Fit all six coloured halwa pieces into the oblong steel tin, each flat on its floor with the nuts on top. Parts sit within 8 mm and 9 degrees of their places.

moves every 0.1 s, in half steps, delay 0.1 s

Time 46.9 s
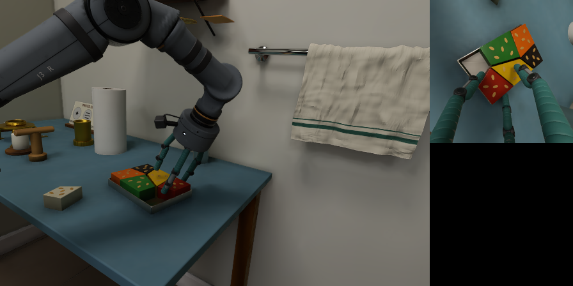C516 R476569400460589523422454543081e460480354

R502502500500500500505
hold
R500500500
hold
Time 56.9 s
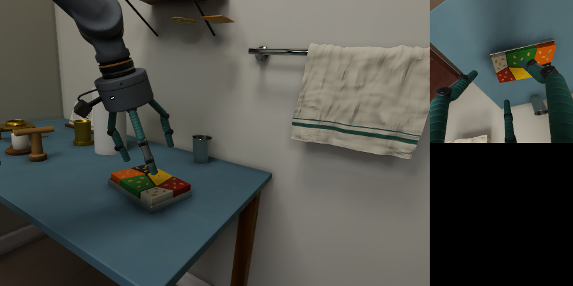C516 R467548382527593526405522521112e406454330

hold
R502500500
hold
hold
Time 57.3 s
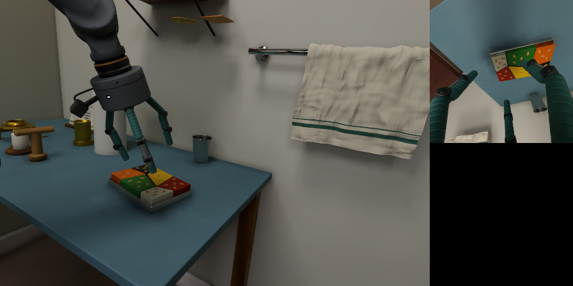C516 R467548382528592527405522522112e405454329

hold
hold
hold
hold
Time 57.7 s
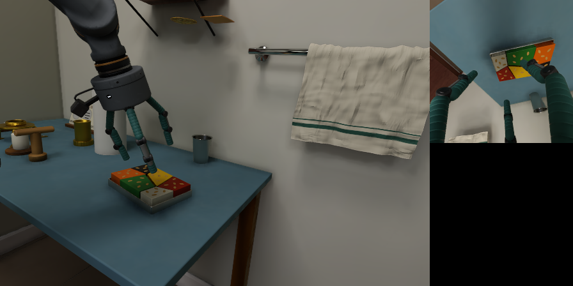C516 R467547382528592527405522522112e405454329

hold
hold
hold
hold
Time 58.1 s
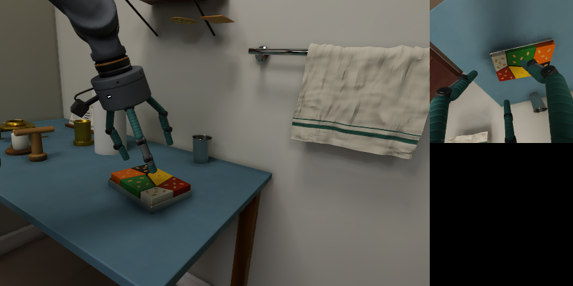C516 R467547382528592527405522522112e405454329

done
